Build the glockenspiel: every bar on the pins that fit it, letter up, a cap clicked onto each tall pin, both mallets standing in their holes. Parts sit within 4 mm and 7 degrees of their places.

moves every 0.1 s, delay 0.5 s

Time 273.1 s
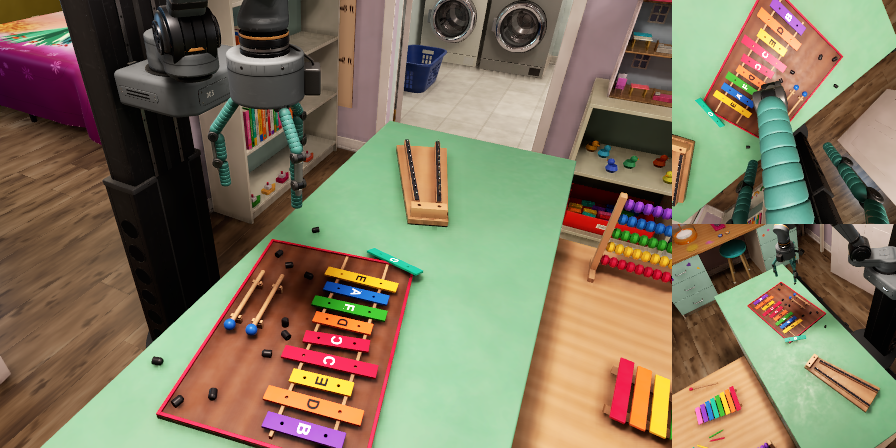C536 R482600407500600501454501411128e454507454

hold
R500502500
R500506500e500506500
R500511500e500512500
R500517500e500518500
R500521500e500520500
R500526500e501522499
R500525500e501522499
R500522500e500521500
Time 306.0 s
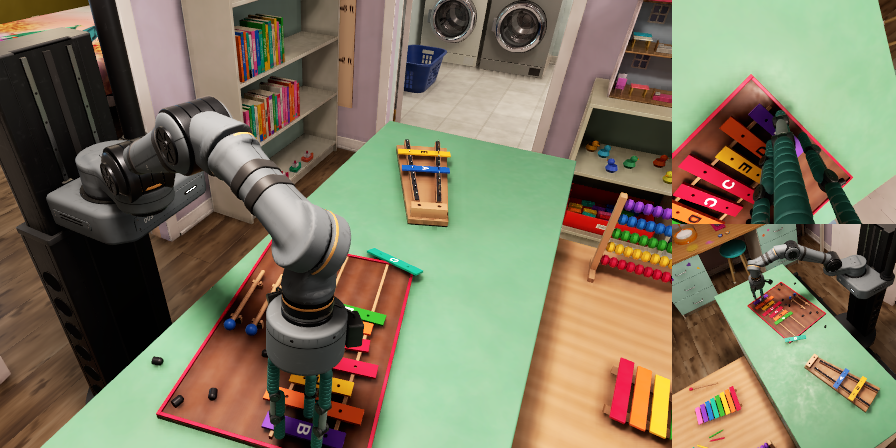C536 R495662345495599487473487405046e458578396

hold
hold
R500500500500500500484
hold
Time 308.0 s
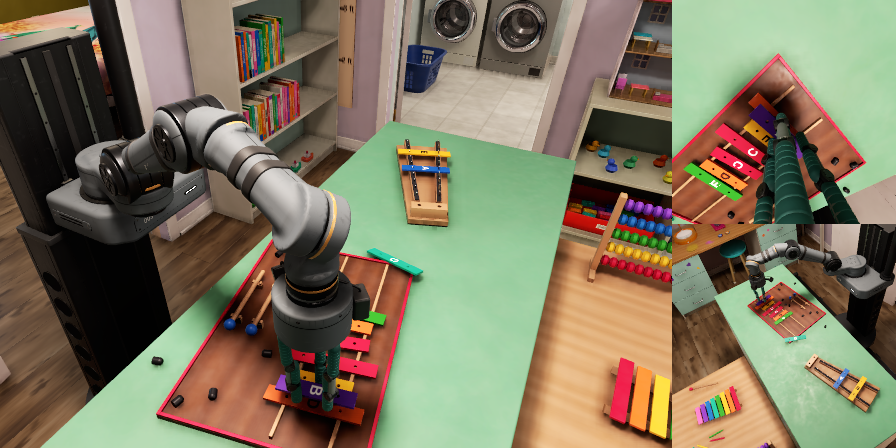C536 R500656359500600500474500403037e459574400

R519497553500498500500
R519497553501498500500
R519498553501498500500
R518498553501498500500
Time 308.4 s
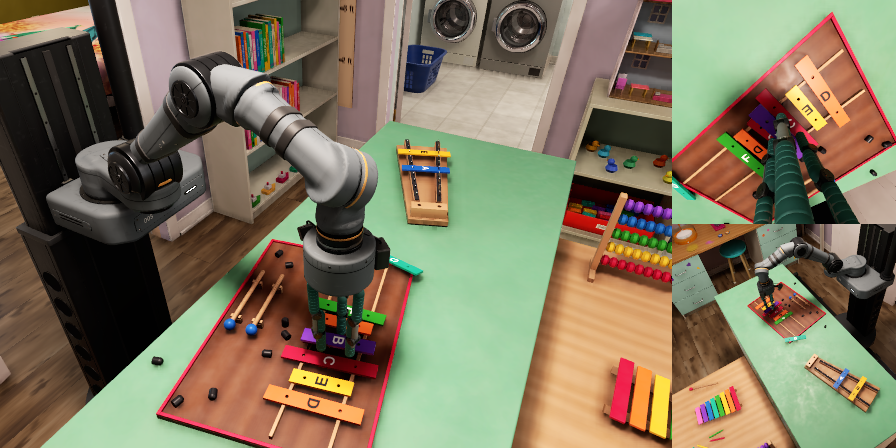C536 R508655382500600500477500403037e462565414

R519498553501498500500
R519498553500498500500
R519498553500498500500
R519498553500498500500
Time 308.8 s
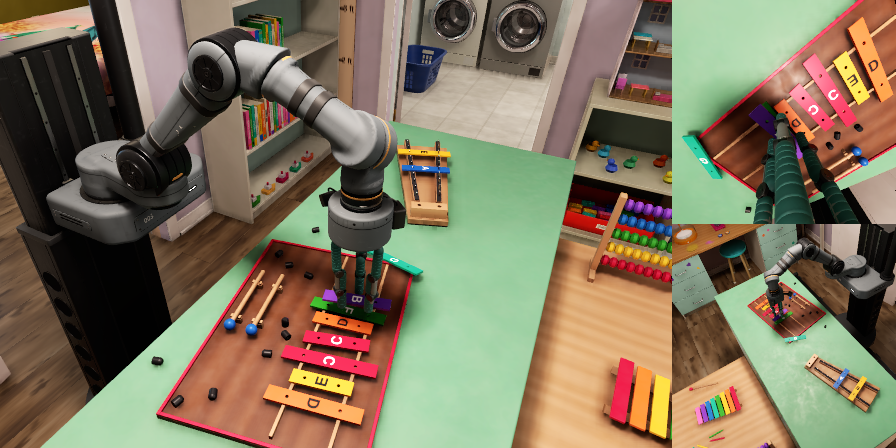C536 R516654404500600500480500402037e466561428

R518498552501498500500
R518498552501498500500
R519497552501498500500
R519498553500498500500
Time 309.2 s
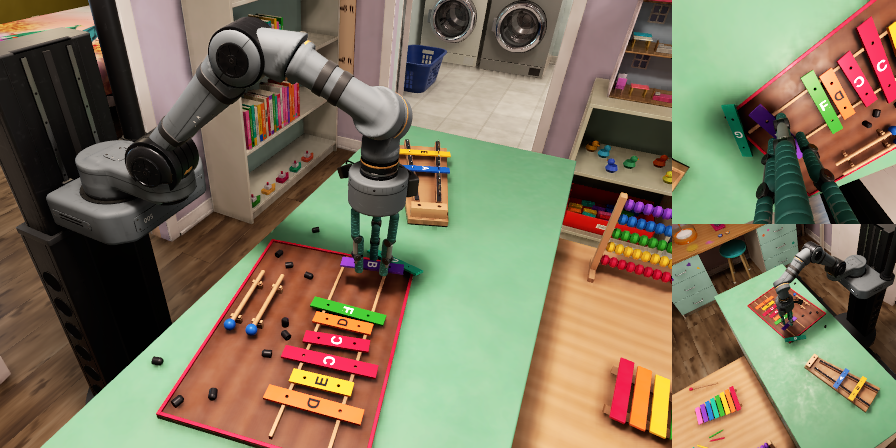C536 R524653427500600500483500402037e471560441

R519498552500498499500
R518498550500498499500
R516498546500498499500
R512501535
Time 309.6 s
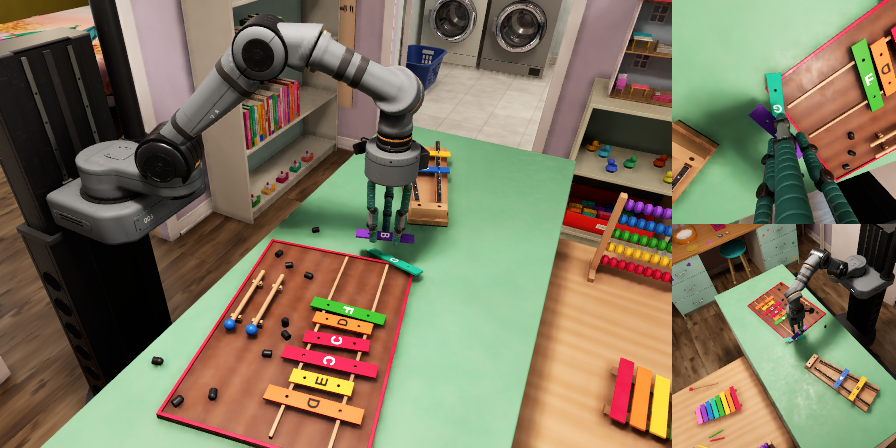C536 R532652449499600500485500401037e476562454

R508503523501499500500
R504502510
hold
hold
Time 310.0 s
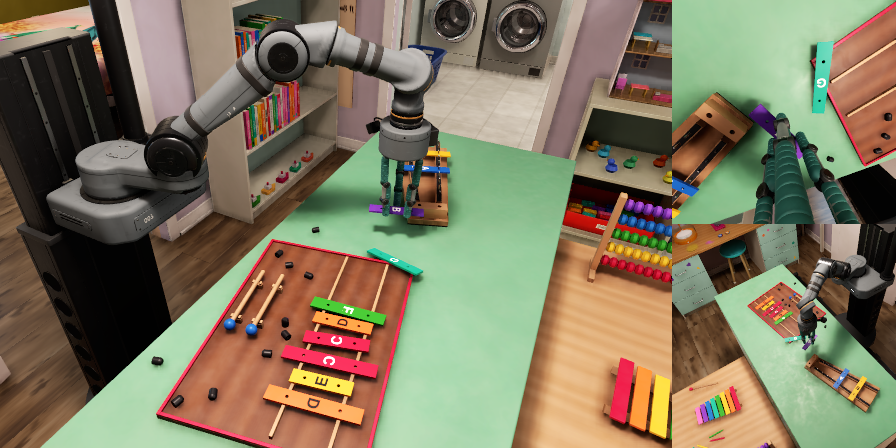C536 R540651472499600500488500401037e483568467

hold
B500501500
B500508500
R500500500499500500500 B500521500
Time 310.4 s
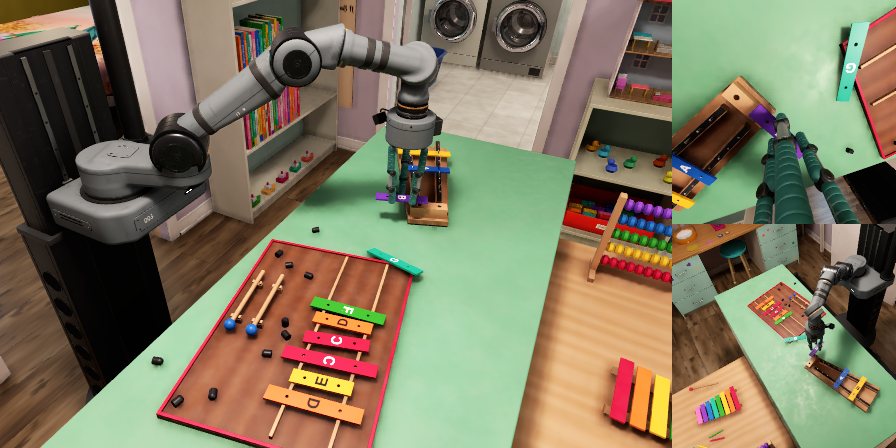C536 R544652483499600500490500401037e487572474

B500536500
B501549500
B501557500
B500559500
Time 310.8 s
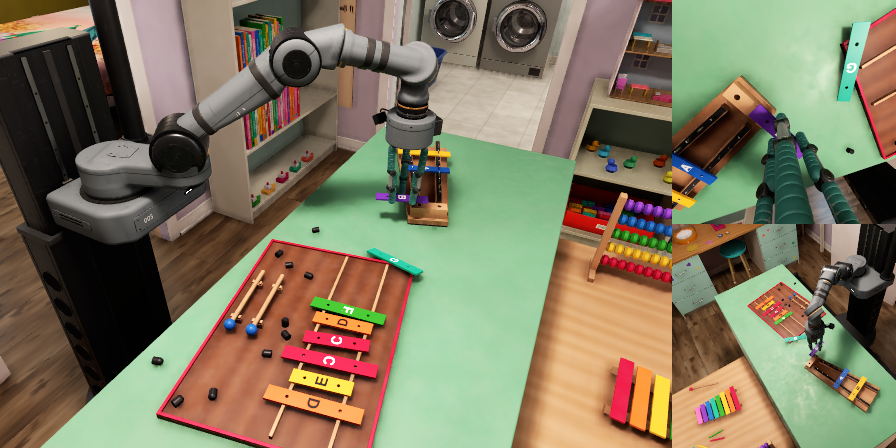C536 R544652483499600501490501401037e487572474

B500557500
B500551500
B500541500
B501528500
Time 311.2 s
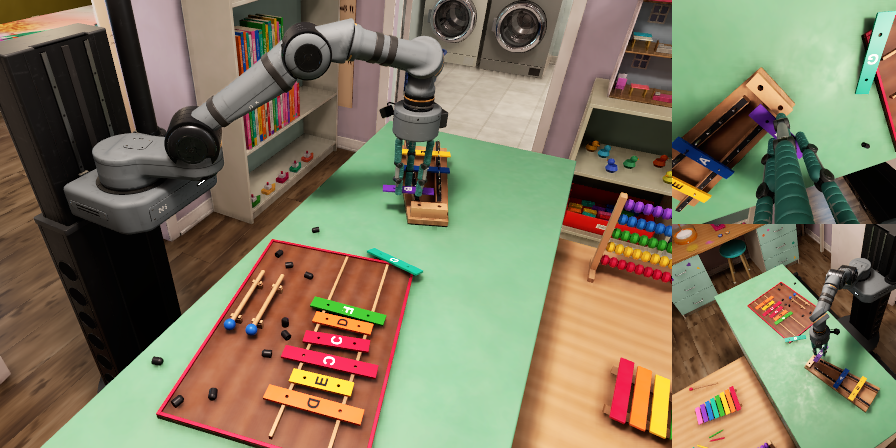C536 R550651495500600500490500401037e493572487

B500513500
hold
hold
hold
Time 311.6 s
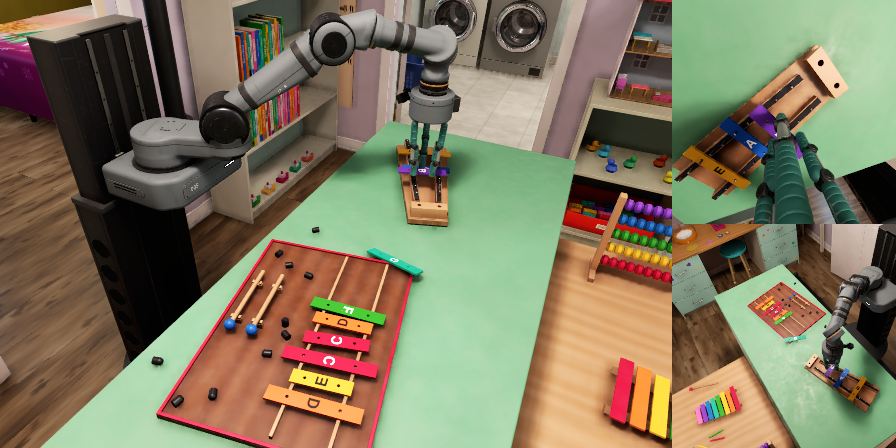C536 R562652517499600500490499401037e504572509

hold
hold
hold
hold
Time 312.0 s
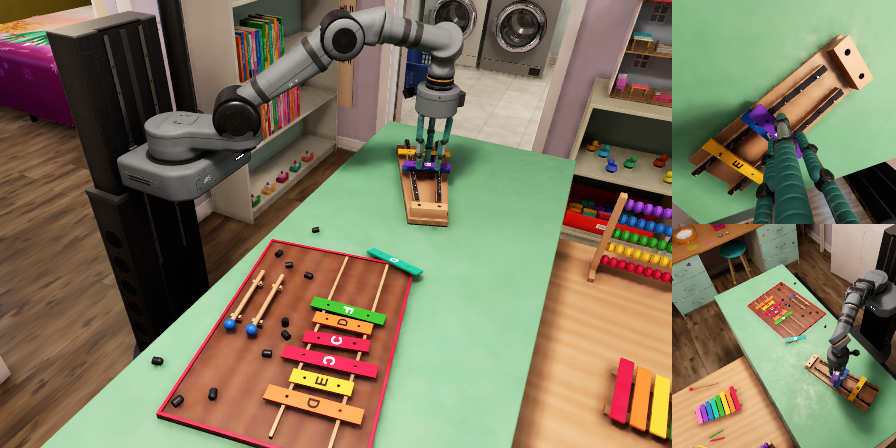C536 R565652524499600500490499401037e508573516

hold
R500500499
R500500498
hold
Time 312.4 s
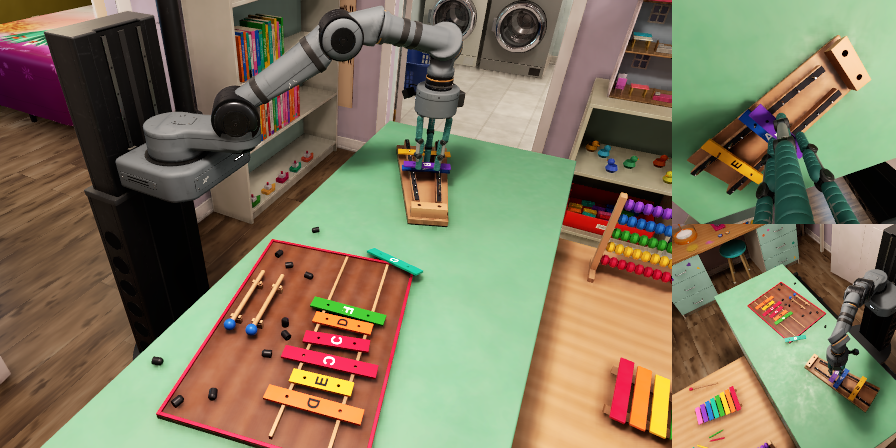C536 R565652523499600500490500401037e508572515

R500500499
hold
hold
hold
hold
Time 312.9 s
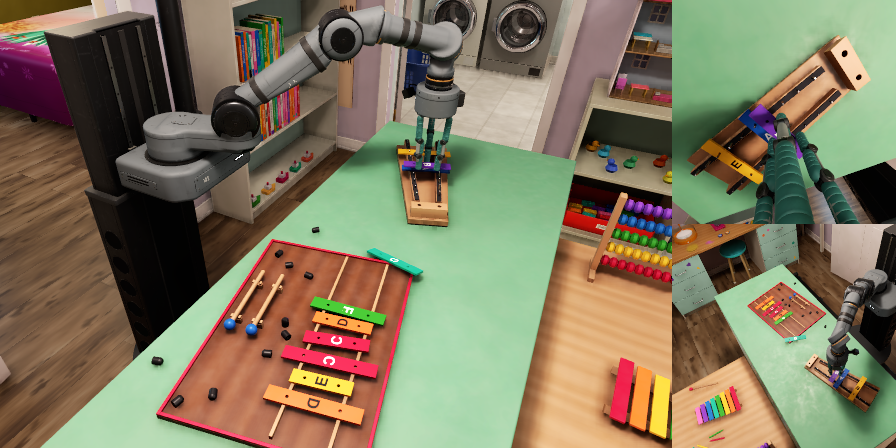C536 R565652523499600500490500401037e508572515

hold
R500501500
R500503500
R500505500
R500506500
R500506500
R500506500
R500506500
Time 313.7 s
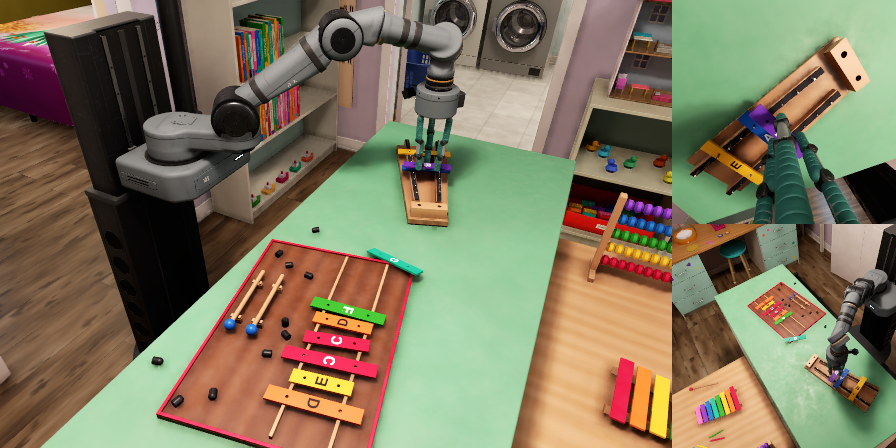C536 R565652523499600500490500401037e508572515

R500505500
R500505500
R500505500
R500504500
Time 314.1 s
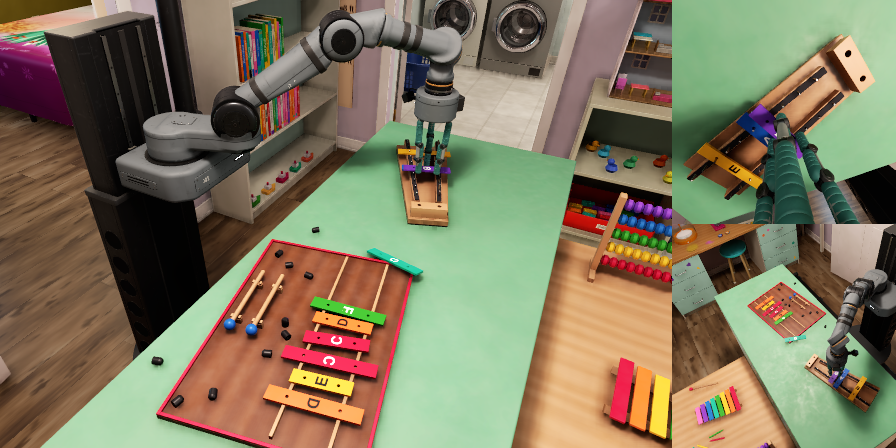C536 R565655523499600500490500401037e508573515

hold
hold
R500500500500500500510
R500500500500500500509
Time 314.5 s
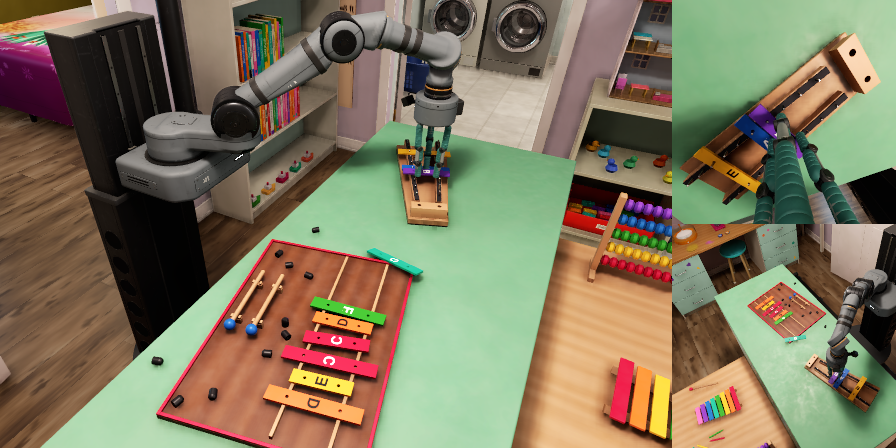C536 R565657523499600500490500401037e508573515

hold
hold
R500499500
R500492499
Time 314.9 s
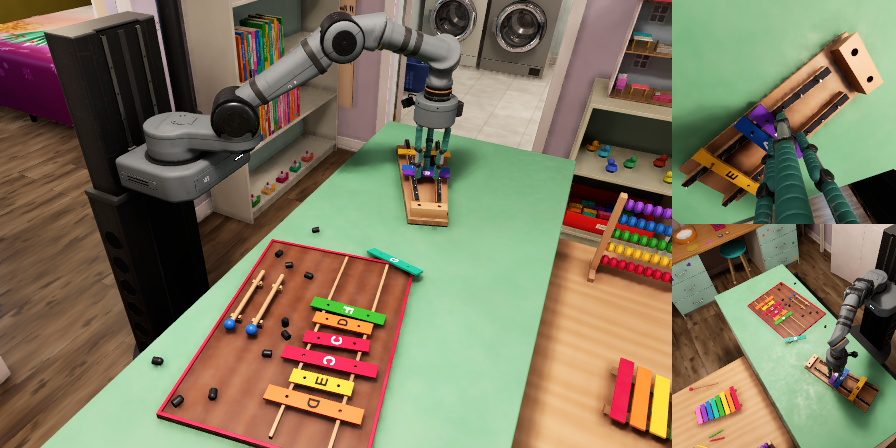C536 R565658523499600500490500401038e508574515

R499484497
R493483484500501500500
R486487468
R480493455500502501500
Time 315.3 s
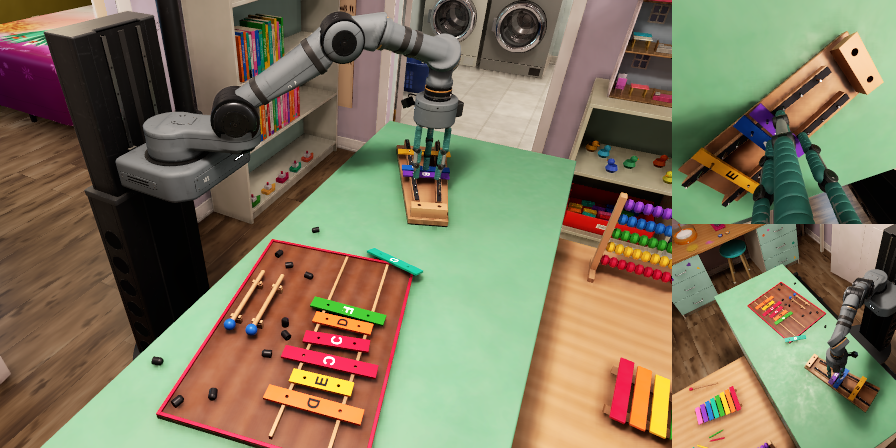C536 R565658523499600500490500401047e508574515

R478498451500502501500
R478501451500502500500
R478502451500502500500
R477502450500503501500
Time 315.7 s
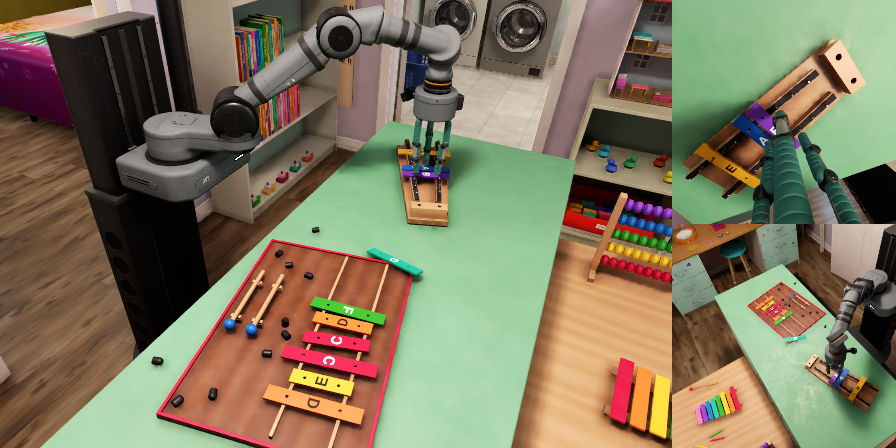C536 R563652518500600500489500401047e507571513

R477502450
R478503450500502500500
R478502450500502500500
R478502450500503501500
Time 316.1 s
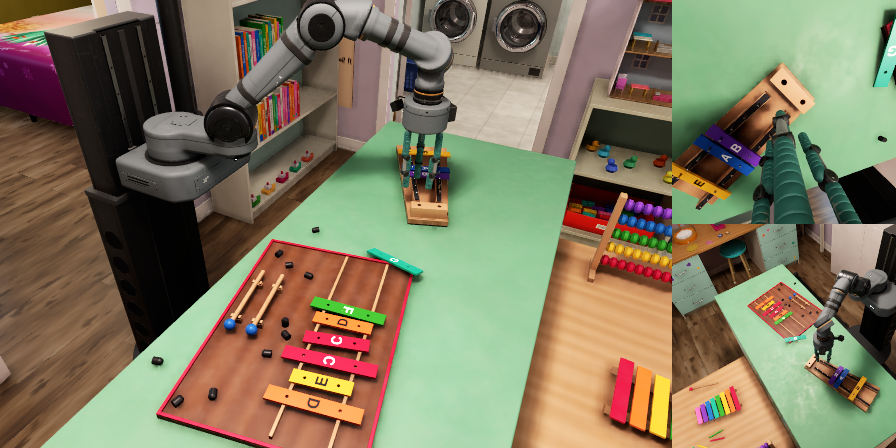C536 R554651498500600500487500401047e498563500

R478502450
R478503450499502500500
R477502450499502500500
R477502450499502500500
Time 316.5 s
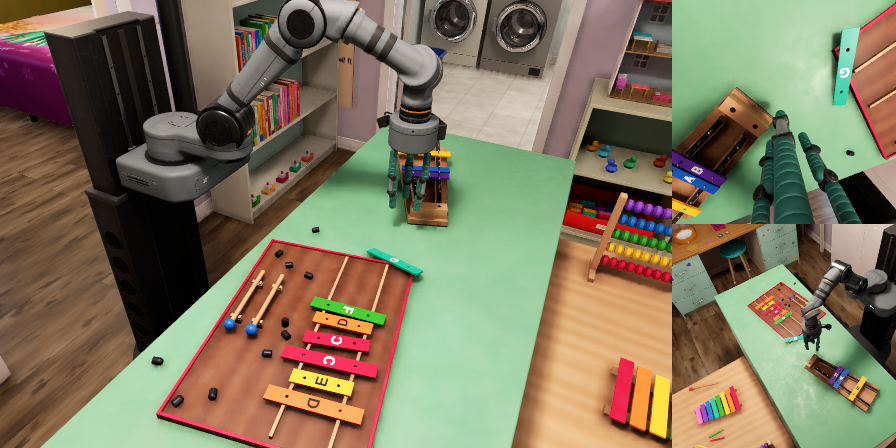C536 R544652476500600500483500401047e491559488

R478502450500503500500
R478502450
R477502450499502501500
R477502450499502501500
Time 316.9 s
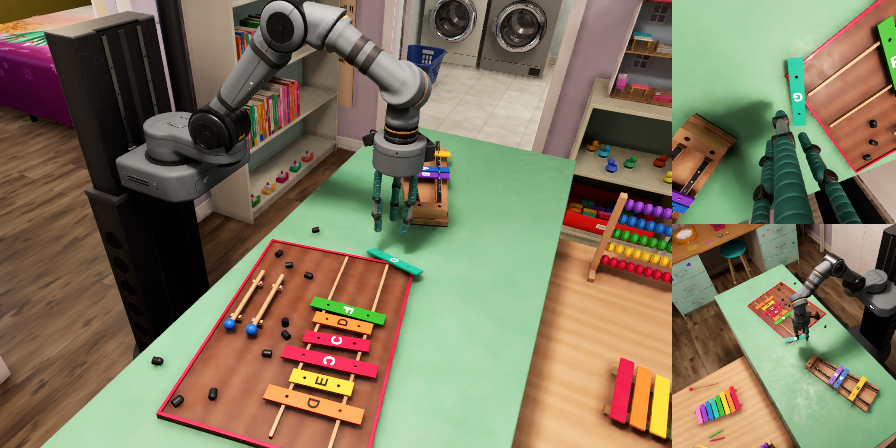C536 R534653455500600500480500402047e485557476

R478502451499502500500
R478503452500502500500
R480503455500502500500
R485506467499502500500
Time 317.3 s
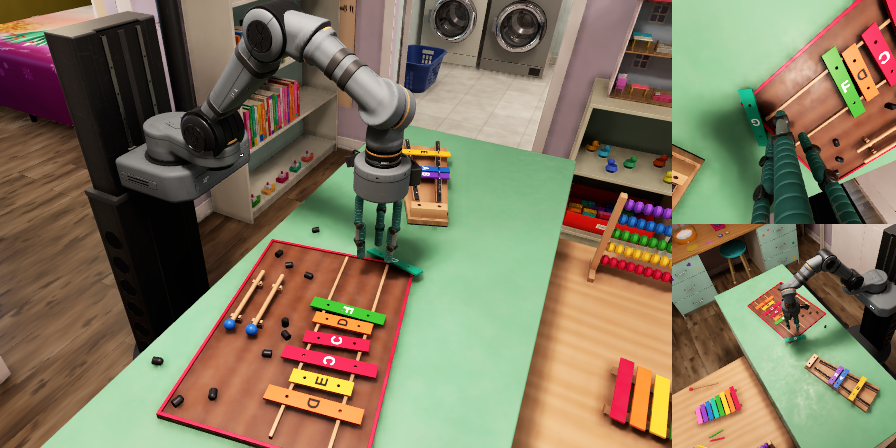C536 R525654433500600501477501403047e479558463

R492509481
R497507493
hold
R500500500
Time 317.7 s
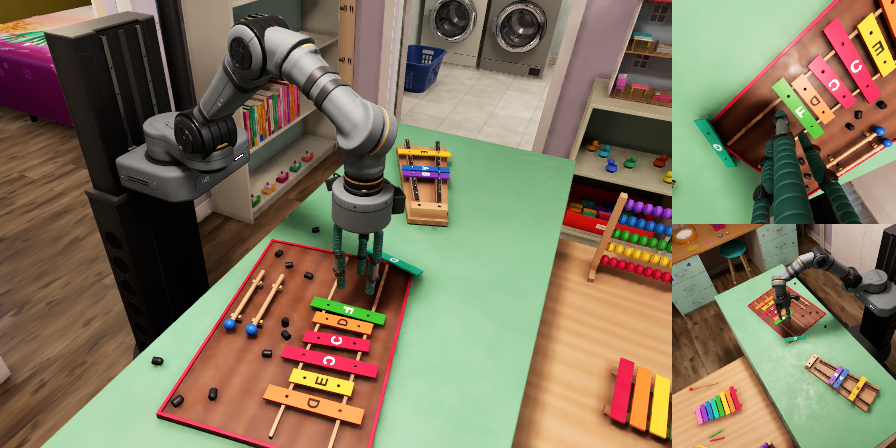C536 R515655413499600501474501403047e475562451

hold
hold
hold
hold
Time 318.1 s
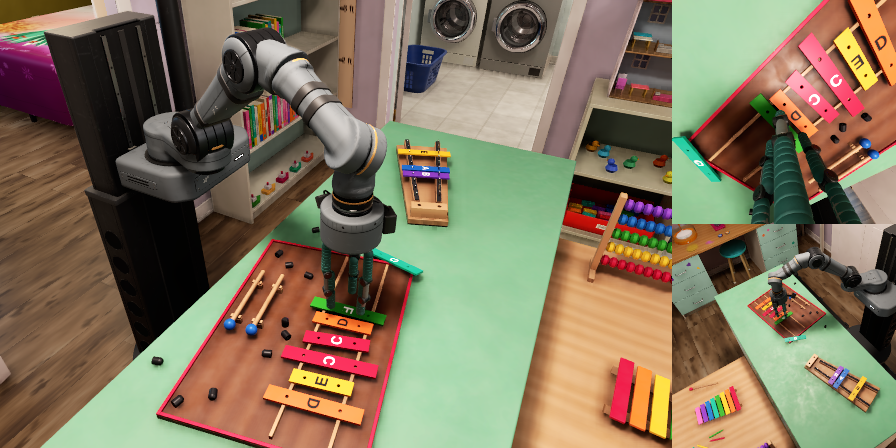C536 R512658405499600500473500404047e473565445

R501491499
R503484496
R509492485
R514505474501501500500
R514513475
R509513483
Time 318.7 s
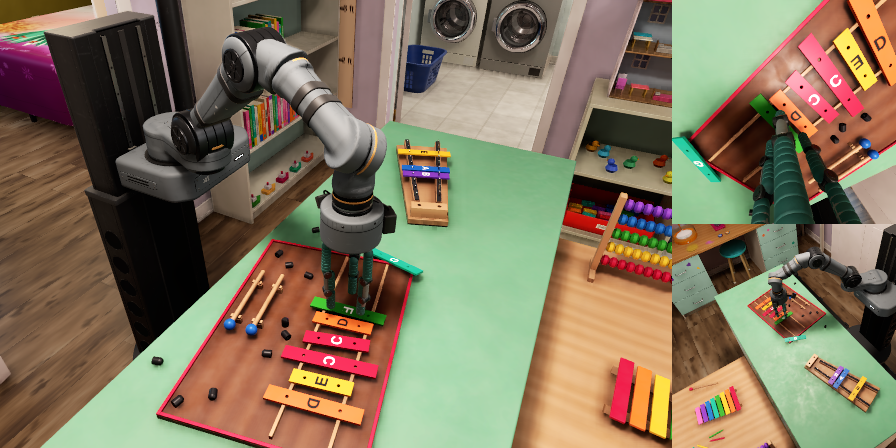C536 R512658405499600500473500404047e473565445

R504507493499500499500
hold
hold
hold
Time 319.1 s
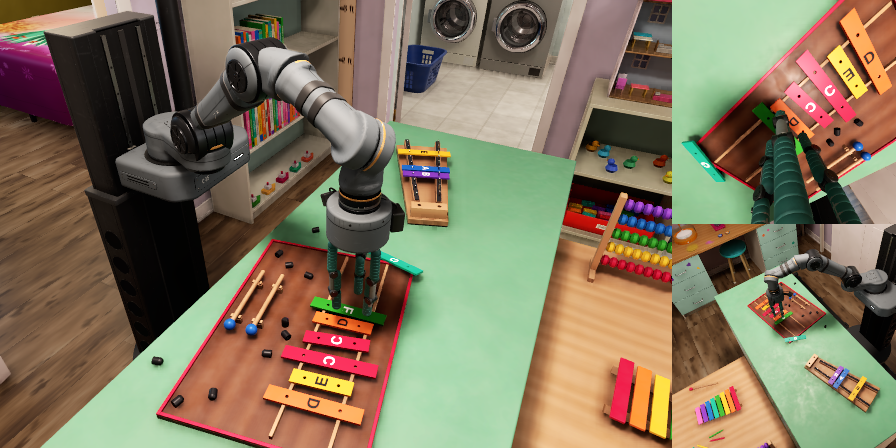C536 R515655400499600500472500404047e476571441

B500499500
B500492500
R500500499 B500478500
B500463500
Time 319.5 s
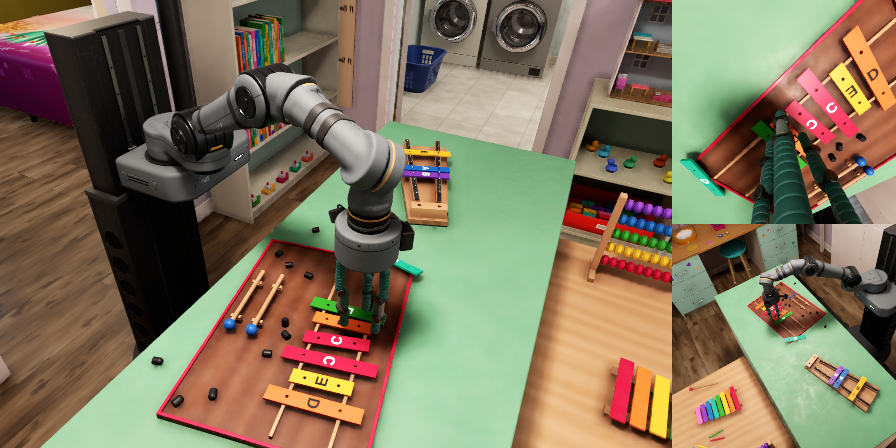C536 R518658395500600500472500404047e478577437

B500451500
B500444500
B500441500
B499443500
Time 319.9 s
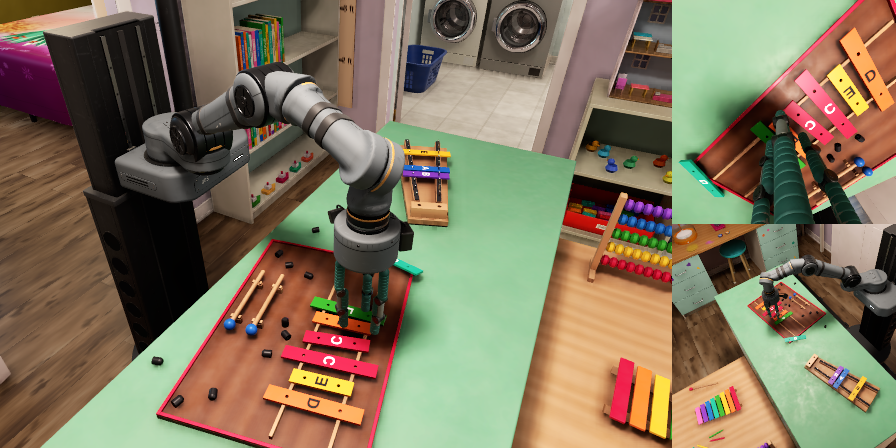C536 R517658394500600500472500404047e478577436

B499449500
B500460500
B500474500
B500489500
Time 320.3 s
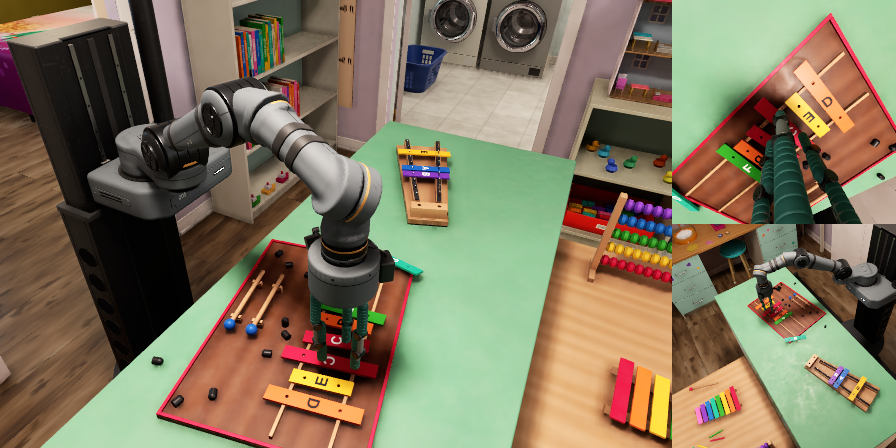C536 R507658374500600500472500404047e469577419

hold
hold
hold
hold
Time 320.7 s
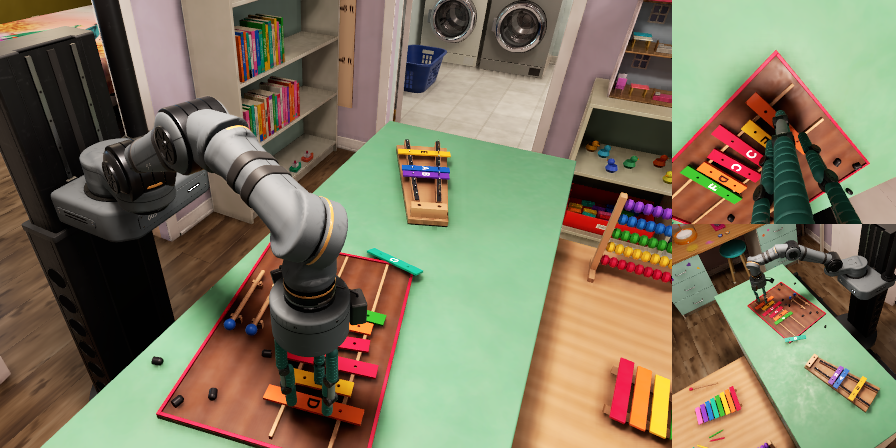C536 R497658355500600501472501404047e459577399

hold
hold
hold
hold
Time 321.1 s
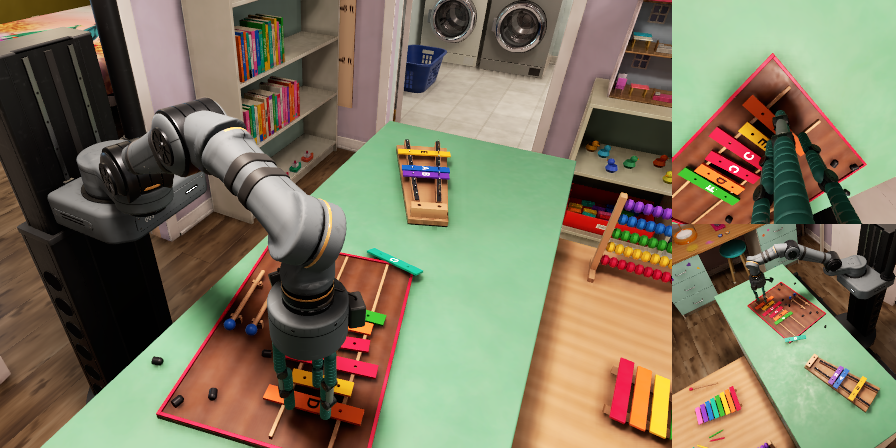C536 R497658355500600500472500404047e457577397

hold
R500500501
hold
hold
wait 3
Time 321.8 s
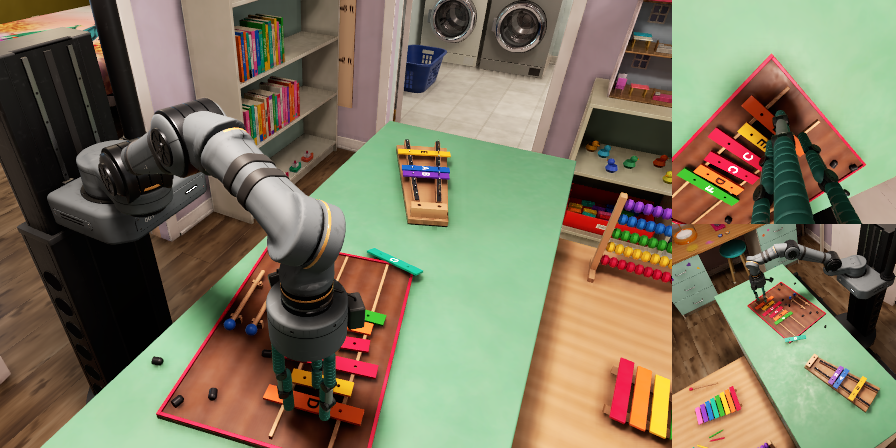C536 R497658355500600500472500404047e457577397

hold
R500501500493500502500
R501502501486500504500
R503502504483499505500
R502502503484499504500
R501504501490500503500
R500505500496500501500
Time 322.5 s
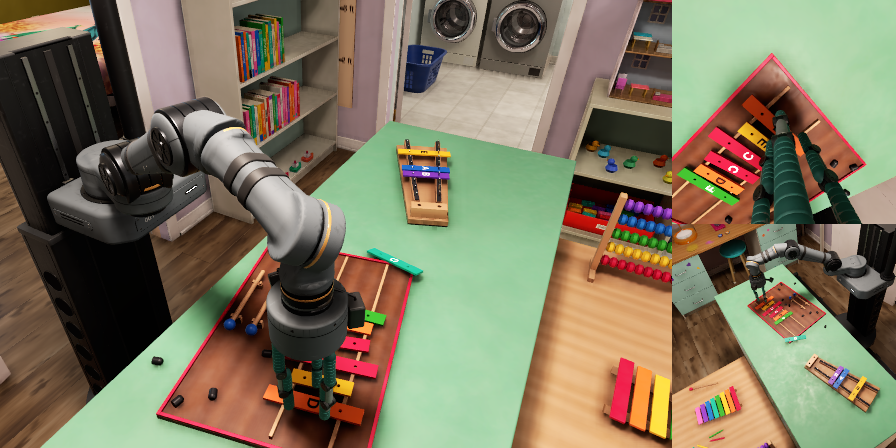C536 R497658355500600500472500404047e457577397

R500505500
hold
R501501502501500500500
R501501502503500499500
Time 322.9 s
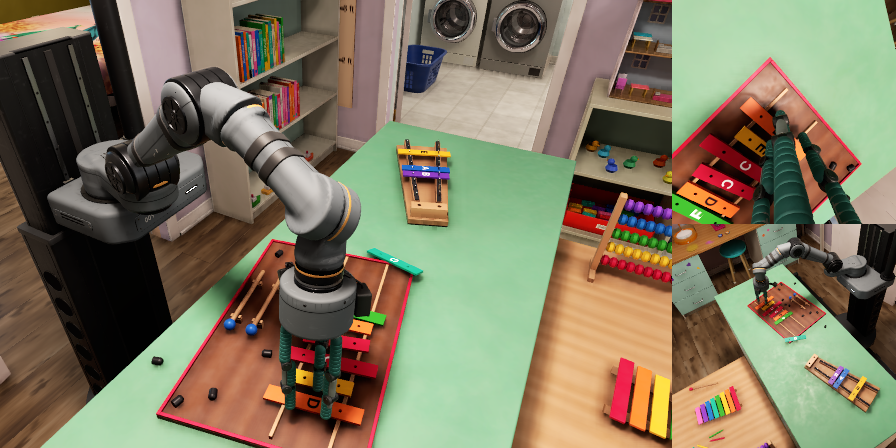C536 R498660356494597479473478406047e460569407

R500503500508500498500
R498505498512500497500
R498506497514500496500
R499506498514500496500
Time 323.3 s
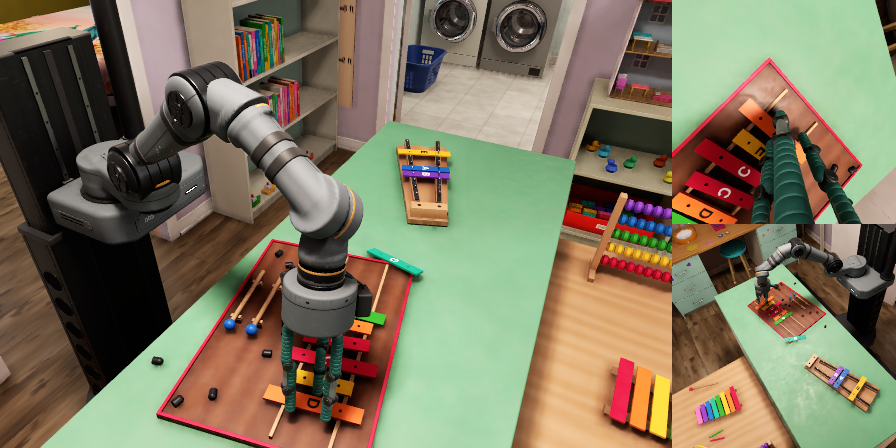C536 R497661356493597475474474407047e461568409

R500504499509500497500
hold
hold
hold
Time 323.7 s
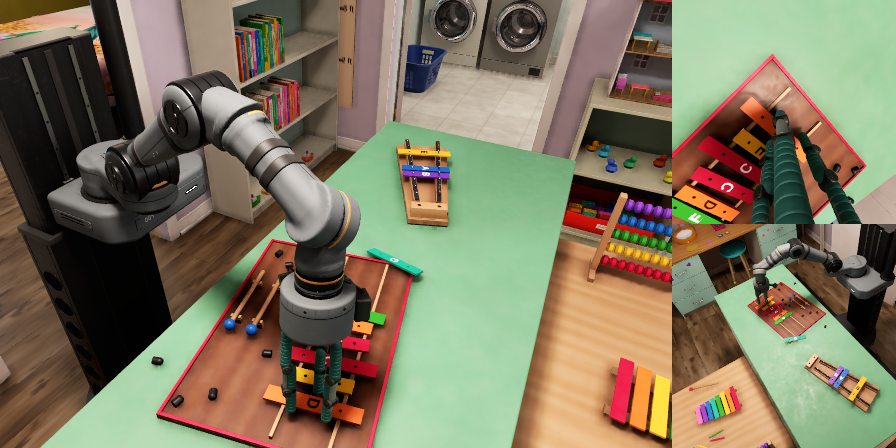C536 R498662356495599485473484405047e460571404

R500500500500500500484
hold
hold
hold
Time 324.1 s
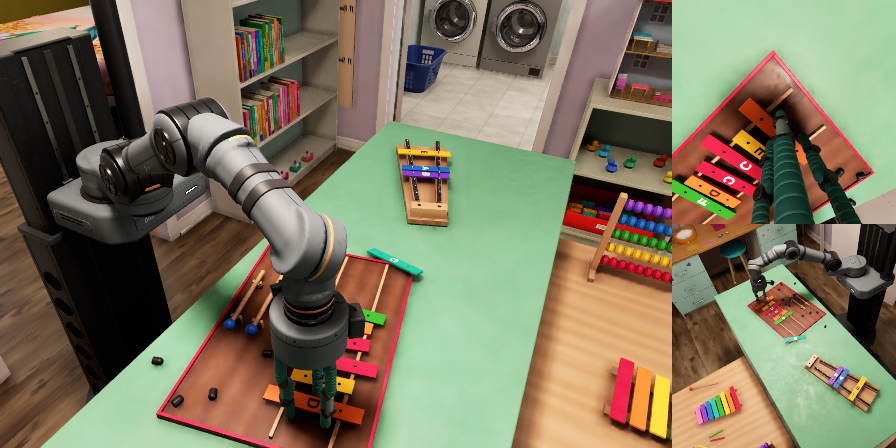C536 R497664355499600499473499404047e458577397

hold
hold
R500498500500500500490
R501491502
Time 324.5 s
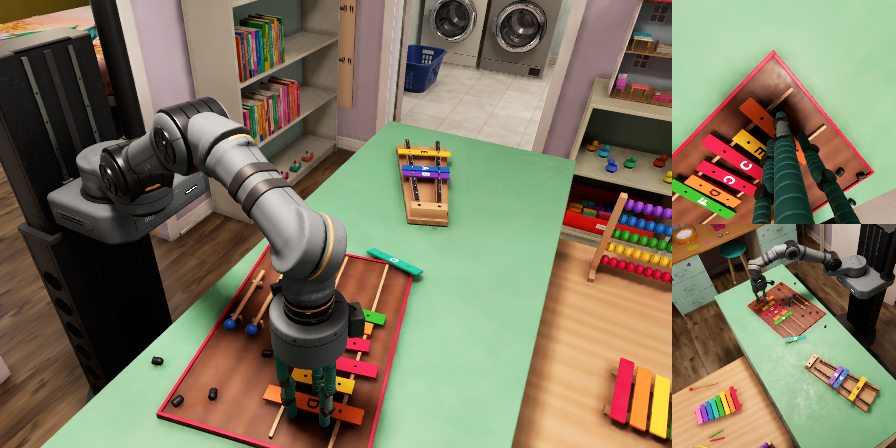C536 R497664356500600499473499404039e458577398

R502483507
R507481524500499500500
R512484540500498500500
R515490551
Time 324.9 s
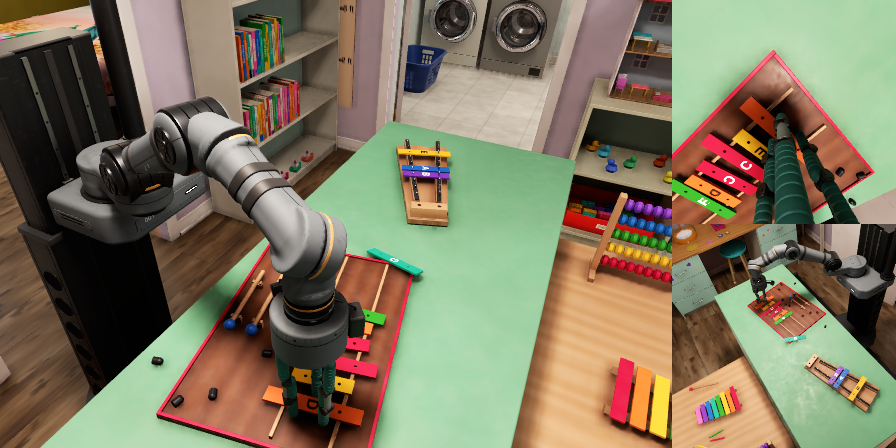C536 R497664356500600499473498404037e458577398

R515495553500498501500
R515497554501498501500
R515498554
R515498555501498500500
